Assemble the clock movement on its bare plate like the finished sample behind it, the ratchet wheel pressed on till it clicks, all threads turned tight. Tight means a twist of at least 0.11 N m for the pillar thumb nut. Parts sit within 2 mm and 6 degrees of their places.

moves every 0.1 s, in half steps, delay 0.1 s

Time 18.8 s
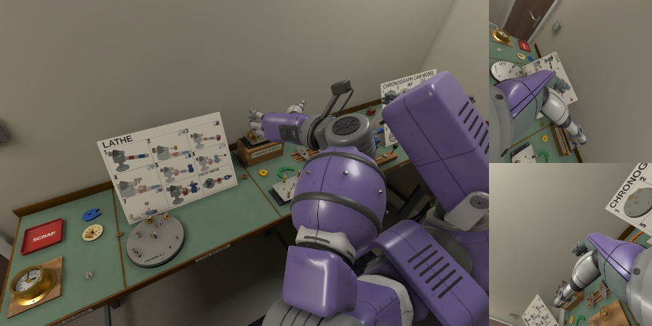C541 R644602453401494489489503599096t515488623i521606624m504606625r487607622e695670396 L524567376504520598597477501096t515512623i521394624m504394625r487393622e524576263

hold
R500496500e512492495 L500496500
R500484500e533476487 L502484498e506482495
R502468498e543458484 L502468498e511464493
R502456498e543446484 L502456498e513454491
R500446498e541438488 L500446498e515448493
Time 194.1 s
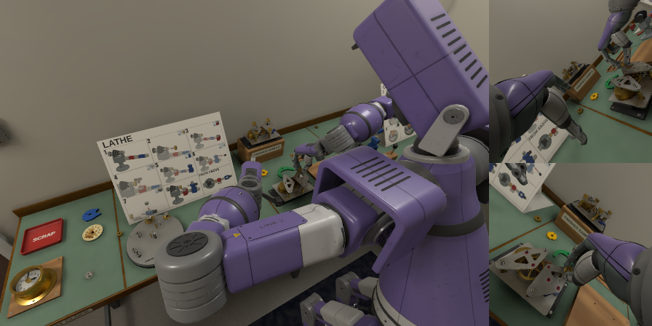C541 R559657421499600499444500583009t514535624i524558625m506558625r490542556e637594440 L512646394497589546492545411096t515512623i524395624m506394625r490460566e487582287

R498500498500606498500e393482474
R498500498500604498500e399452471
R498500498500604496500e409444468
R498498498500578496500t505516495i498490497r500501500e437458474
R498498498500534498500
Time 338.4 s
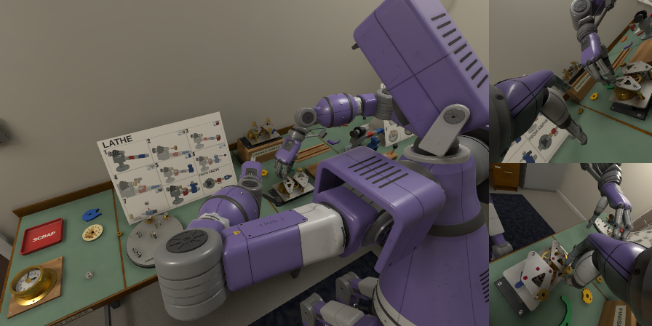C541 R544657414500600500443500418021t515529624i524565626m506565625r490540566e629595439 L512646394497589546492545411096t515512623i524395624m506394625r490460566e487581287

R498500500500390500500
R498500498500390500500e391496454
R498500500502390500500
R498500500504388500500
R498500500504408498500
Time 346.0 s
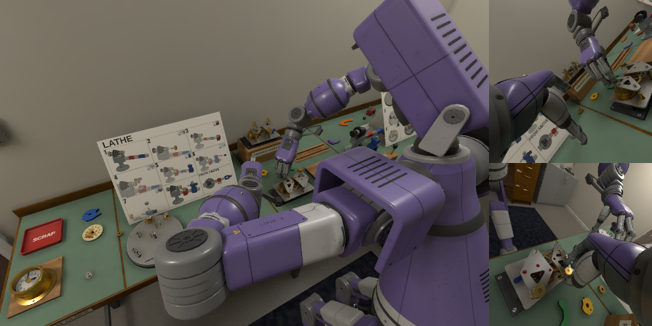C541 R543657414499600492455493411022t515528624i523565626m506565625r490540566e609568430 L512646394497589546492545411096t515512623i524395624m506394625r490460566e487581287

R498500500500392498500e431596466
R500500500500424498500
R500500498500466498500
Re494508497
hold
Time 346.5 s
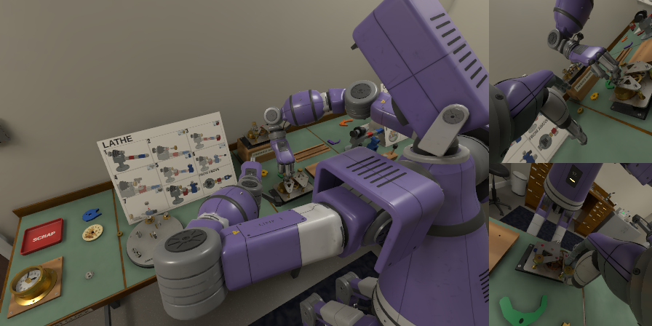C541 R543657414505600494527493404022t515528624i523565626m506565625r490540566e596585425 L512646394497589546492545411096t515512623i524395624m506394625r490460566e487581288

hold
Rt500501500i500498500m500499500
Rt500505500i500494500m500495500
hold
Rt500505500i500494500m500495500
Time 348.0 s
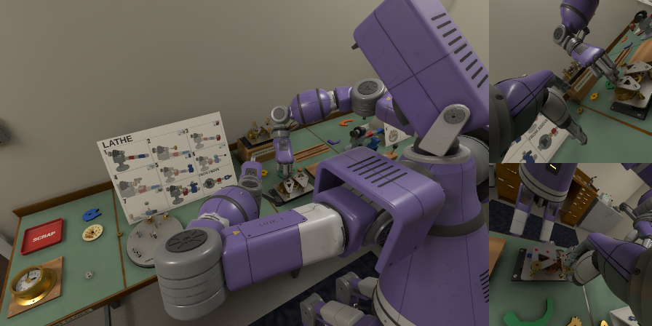C541 R544657415504600493498493400009t514535624i524559625m506560625r490540561e604586430 L512646394497589546492545411096t515512623i524395624m506394625r490460566e487581287

R505502506500560500500t504521492m499489495
R504500504500560502500t505520492i497487495m500489495r500501498
R504500504500558502500r500501498
R504500504500542500500
R502500504500520500500
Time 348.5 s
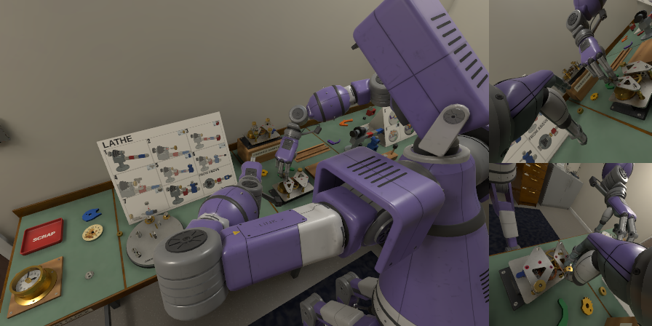C541 R544657415499600492448493415008t514537623i524560626m506560625r490542557e619580437 L512646394497589546492545411096t515512623i524395624m506394625r490460566e487581287

Ri497485494r500501499
hold
hold
R504502504500512500500
R504502502500530500500
R504500502502540500500
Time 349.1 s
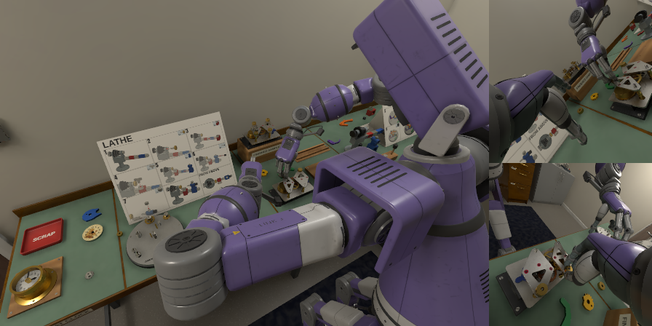C541 R544657415498600492441493419008t514537623i524560626m506559625r490543556e622579438 L512646394497589546492545411096t515512623i524395624m506394625r490460566e487581287

R504500502502542500500
R504500502500530500500t506518492
hold
R504500504500504498500
hold
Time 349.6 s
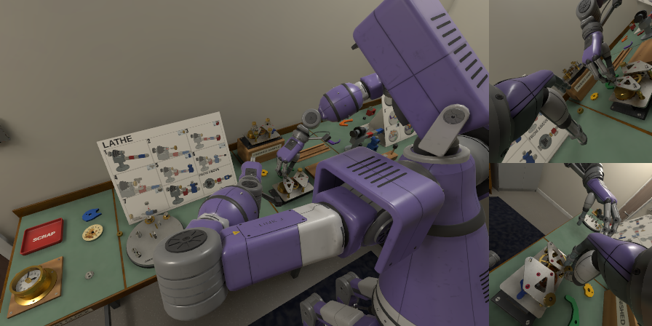C541 R544657415496600493422493438008t514537623i524560626m506559625r490543556e626573438 L512646394497589546492545411096t515512623i524395624m506394625r490460566e487581287

hold
R504500502500518500500
R504500500500534500500
R506500499502542500500
R504500500502540500500
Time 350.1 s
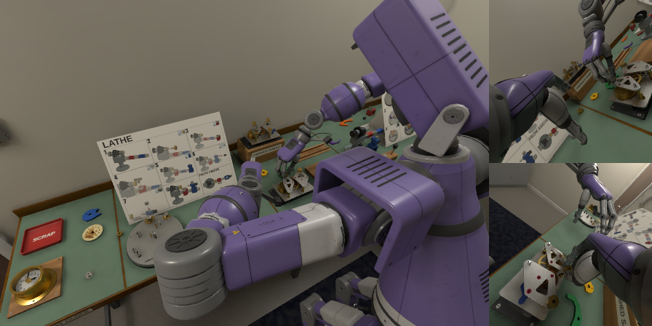C541 R544657415496600493414493449008t515537623i524560626m506559625r490543556e626569437 L512646394497589546492545411096t515512623i524395624m506394625r490460566e487581287

R504500500500526498500
hold
hold
R504500500500518500500t506518494i497484494m500488494
R504500498500532500500
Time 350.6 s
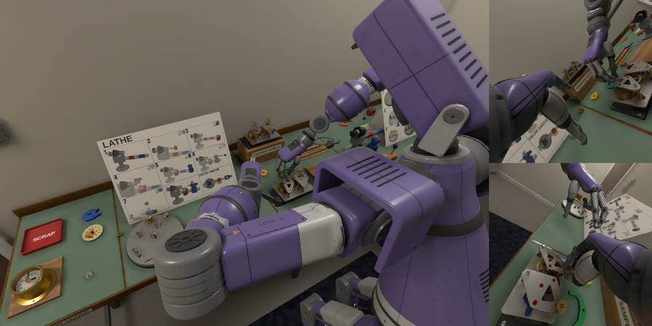C541 R545657414495600495406494466008t514537623i524560626m506559625r490543556e624562434 L512646394497589546492545411096t515512623i524395624m506394625r490460566e487581287

R504500500502526500500
hold
hold
hold
R504500500500514498500
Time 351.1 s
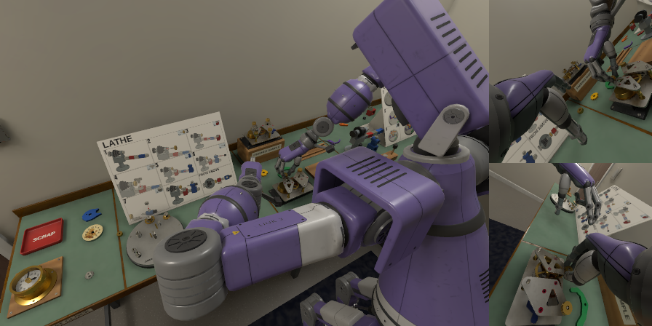C541 R545657414494600496402493481008t515536624i524559625m507560625r490543556e620556431 L512646394497589546492545411096t515512623i524395624m506394625r490460566e487581287

R506500497500524498500
R506502499500520500500
hold
hold
R502500500500500500500
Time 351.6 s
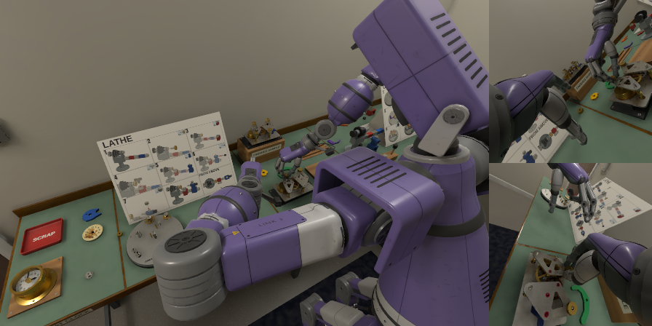C541 R545657414493600496400493493008t517537624i524559625m507560625r490543556e617553428 L512646394497589546492545411096t515512623i524395624m506394625r490460566e487581287

hold
R502500502i497487495
hold
R500500500
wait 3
Rt502518493i498488496
Rt501509497i499494498m499494497
Rt500499500i499500500m500500501
Ri499501500m500501500
Rt501499500i499502500m501502500
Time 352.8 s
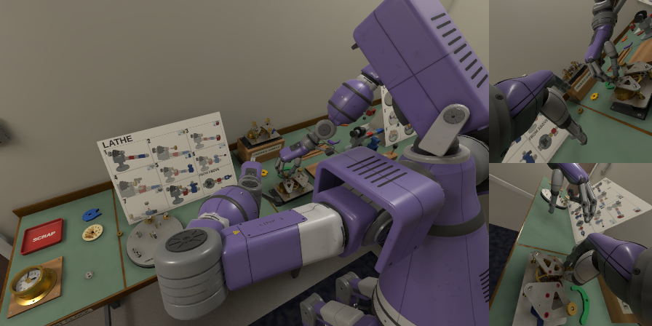C541 R544657414493600496400493493011t516535624i524559626m506561626r490543556e617553428 L512646394497589546492545411096t515512623i524395624m506394625r490460566e487581287

Rt501498500i500502500m500502499
Rt501497500i500503500m500503500
Rt500496500i500503500m500504500
Rt500498500i500503499m500503500
Rt499498500m500500499r500499502
Ri500501500m500499500r500499505
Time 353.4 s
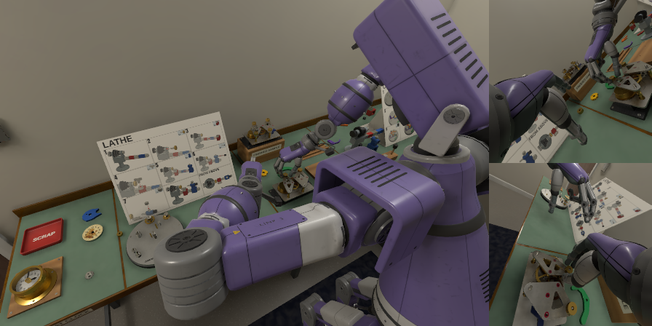C541 R545657414493600496400493493020t517531624i524564625m507566625r490543556e617552428 L512646394497589546492545411096t515512623i524395624m506394625r490460566e487581287

Rr500499505
Rt499499500r500499505
Rr500499505
Rr500499505
hold
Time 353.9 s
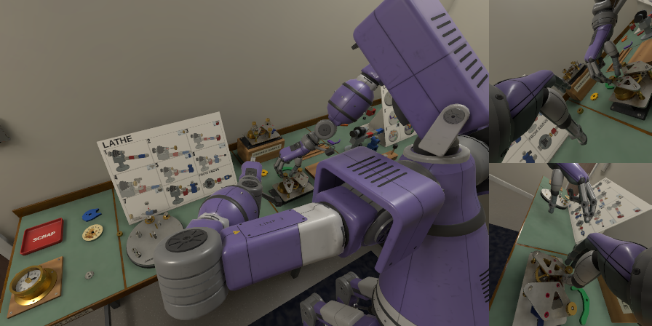C541 R545657414493600496400493493021t516529624i524565626m507565625r490541563e617552428 L512646394497589546492545411096t515512623i524395624m506394625r490460566e487581287

R502500500500498500500
R502500502500494498500
R500502500500470498500
R496502500500436500500
R497500506500416500500
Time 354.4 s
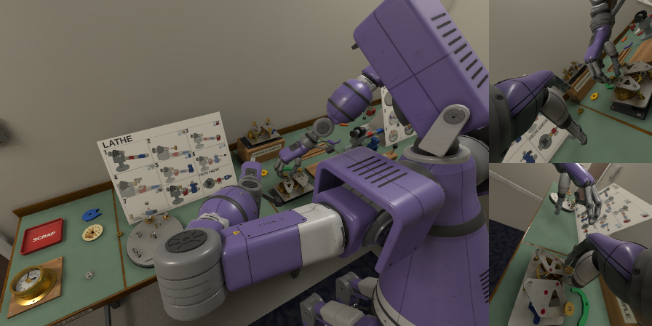C541 R545657413495600495403494477021t516529624i524565626m507565625r490540566e619555430 L512646394497589546492545411096t515512623i524395624m506394625r490460566e487581287

R499500510500408500500
R498502504500406500500
R496500498498406500500
R496500496498408498500
R498502498500406498500
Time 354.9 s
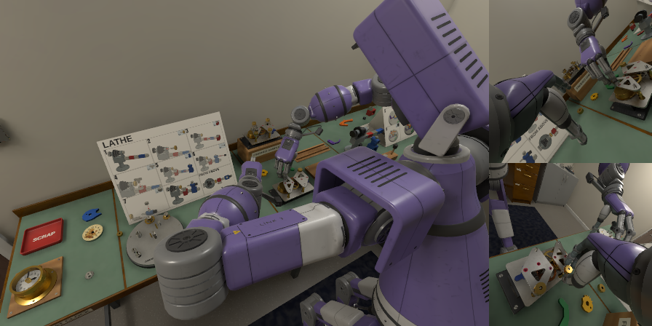C541 R544657415499600493454493412021t516529624i524565626m507565625r490540566e621580437 L512646394497589546492545411096t515512623i524395624m506394625r490460566e487581287

R498502498502404500500
R498500496502404498500
R498500496500430498500m499500500e430524454
R500500498500468498500
hold
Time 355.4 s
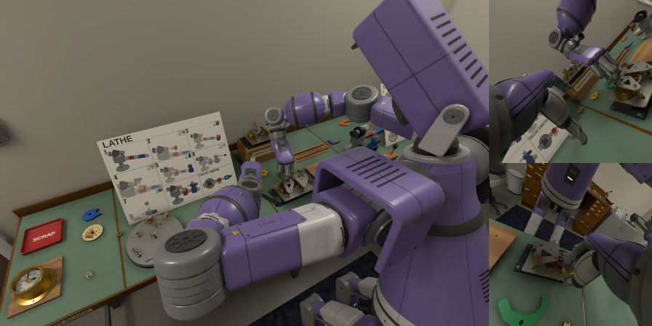C541 R543657414504600493526492404021t516529624i524565626m506564625r490540566e599589426 L512646394497589546492545411096t515512623i524395624m506394625r490460566e487581287

hold
hold
Ri500498500m501499500
Rt499504500i500494500m501495500
hold
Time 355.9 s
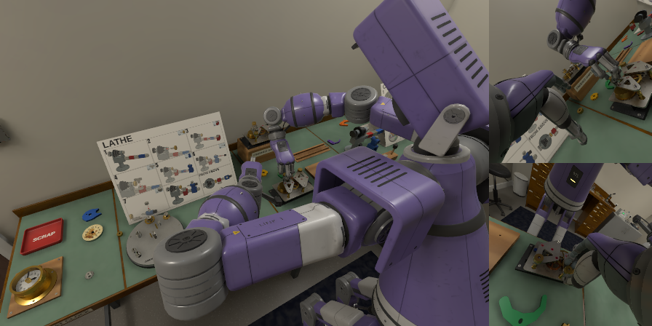C541 R543657414505600494528493404020t516529624i524564626m506564625r490540566e598590426 L512646394497589546492545411096t515512623i524395624m506394625r490460566e487581287

Ri500494500m500495500
Rt500504500i500499499m499500500
Rt501502500i500497499m499499500
Rt501511497i499493498m499495498r500500498
Rt502519493i498488496m500490496r500500497
Rt502522491i497487495m500489495
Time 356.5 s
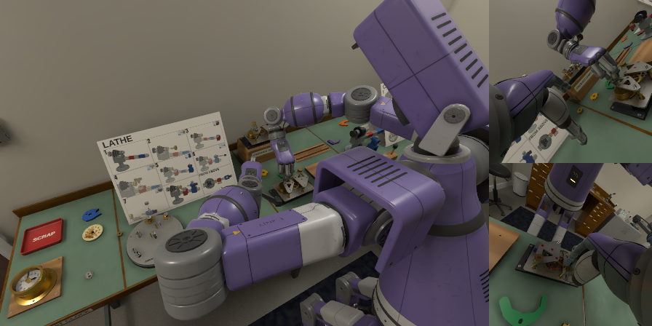C541 R543657414505600494527493404010t515534624i524559626m506559625r490541565e598590426 L512646394497589546492545411096t515512623i524395624m506394625r490460566e487581287

R500502502500516500500r500500497
R500500502500538500500t503522492i497486495m499489495r500500497
R502500504500552500500t504521492
R503500506500556500500r500500497
R503500506500554500500
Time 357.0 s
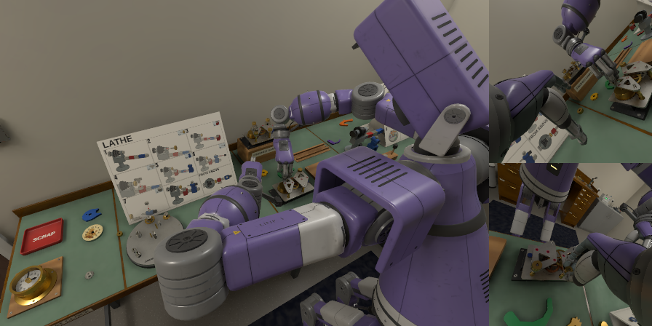C541 R544657415504600493500493400008t512536623i524557625m505559625r490541560e605589430 L512646394497589546492545411096t515512623i524395624m506394625r490460566e487581287

R503502506500556502500
R501502506500540502500t507520492m500486494r500501498
hold
hold
R500502504502518500500t509519493r500501499
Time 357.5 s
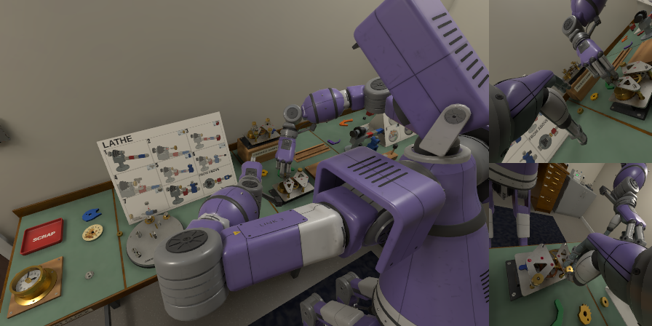C541 R544657415501600492468493406006t511537623i525558626m505559625r490541557e616586436 L512646394497589546492545411096t515512623i524395624m506394625r490460566e487581287

R502502504502534500500
R502500504502526500500t510519492i496486494r500501499
hold
R501502506500502500500
Rt511520492
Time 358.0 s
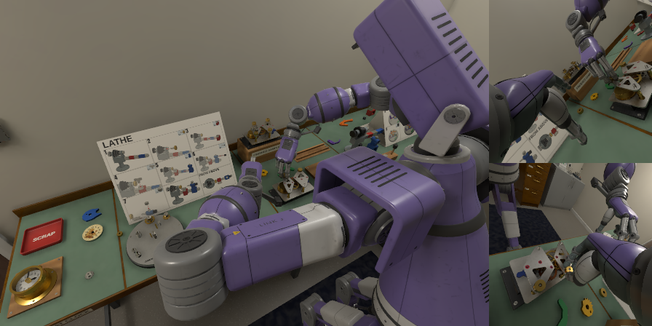C541 R544657415500600493453493412007t511537623i525557625m505559625r490543556e620584437 L512646394497589546492545411096t515512623i524395624m506394625r490460566e487581287

R503502506500504500500
R502502504502518500500
R502502504502530500500t512520492i496486494m500486493
R502502504500524500500
hold
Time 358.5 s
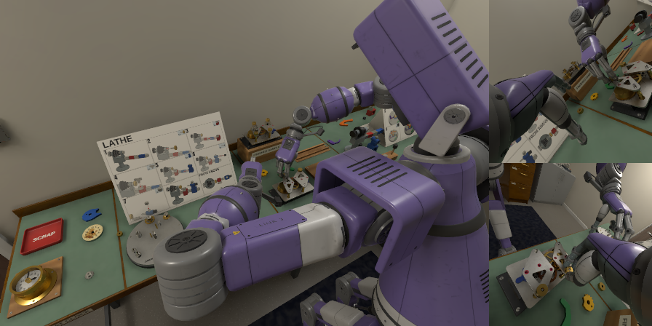C541 R544657414499600492442493419007t512537623i524557625m506560626r490543556e623583438 L512646394497589546492545411096t515512623i524395624m506394625r490460566e487581287

R501502506t507520492m500486494
R499500508502502500500t499516494
Rt493509496i499491496m500488494
R501502512i499490496m500488494
R500500502500500500500
Rm499487494
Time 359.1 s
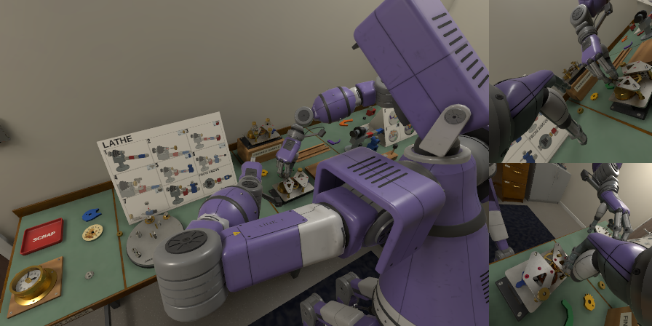C541 R544657414499600492440493421000t526550619i524554624m506559625r490543556e624582438 L512646393497589546492545411096t515512623i524395624m506394625r490460566e487581287

Rt493508497
hold
R500500500500500500500i497490496
hold
Rt493508496
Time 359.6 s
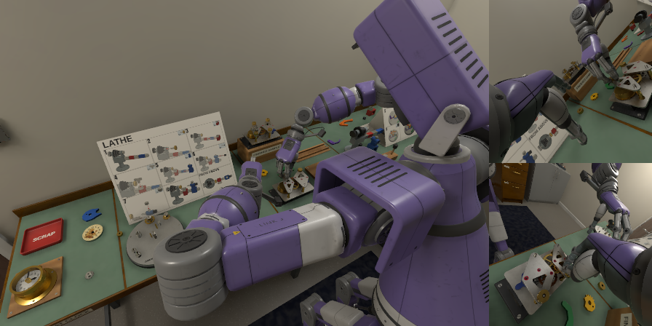C541 R544657413499600491439492421000t525549619i525556625m505557625r490543556e624582438 L512646394497589546492545411096t515512623i524395624m506394625r490460566e487581287

Rm500489495
R500500500500500500500t493507496
Ri497489496
Rt493507495
Rt493507495i497490496
Rt494506495
Rt494504497i499493497m500492496
Rt492495501i500501500m500498498r500499503
Rt491483504i501510502m501507500r500497507
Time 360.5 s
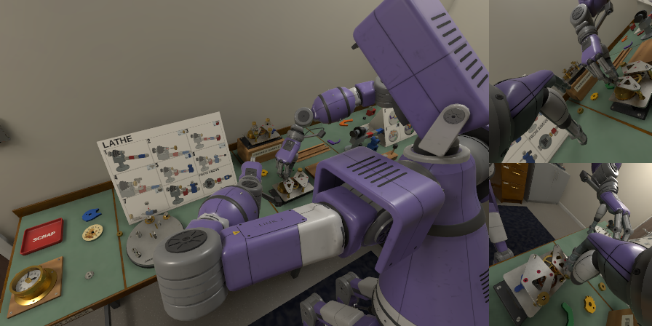C541 R544657412499600491439492421000t524547618i523555625m506555624r490543556e624582438 L512646394497589546492545411096t515512623i524395624m506394625r490460566e487581287

Rt491478505i501514502m501510501r500499506
Rt491477505i501511501m501510501r500499506
Rt490480505i501505500m500505501r500500504
Rt495492502i500500499
Rt500501501
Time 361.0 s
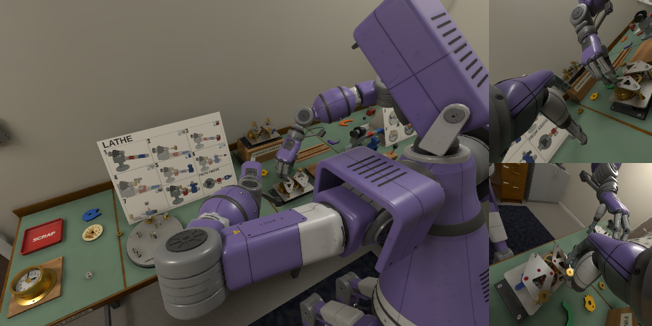C541 R544657413499600491439492421029t513523623i524568627m507566625r490540565e624582438 L512646394497589546492545411096t515512623i524395624m506394625r490460566e487581287

Rt502505500i500498499r500500501
Rt502505500i500499500
Rt501504500i500499500
hold
hold
R503478510504500500500t500501501i500499500
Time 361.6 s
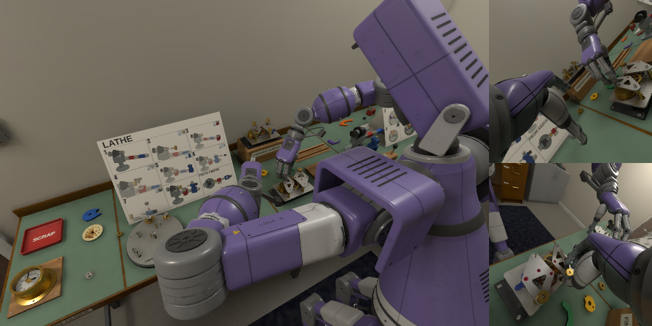C541 R544657413499600491439492421023t515528624i524566626m506565625r490540566e624582438 L512646394497589546492545411096t515512623i524395624m506394625r490460566e487581287

R508454517504502500500
R524438522504518498500
R540434524504538498500
R553428529506552497500
R559430531508556497500
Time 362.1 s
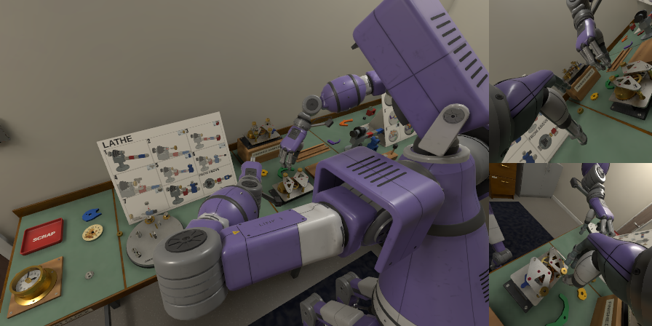C541 R549645418499600495429496430022t515529625i524565626m506565625r490540566e633571439 L512646394497589546492545411096t515512623i524395624m506394625r490460566e487581287

R551440525506548497500
R538456517504536498500
R519476510502520498500
hold
hold
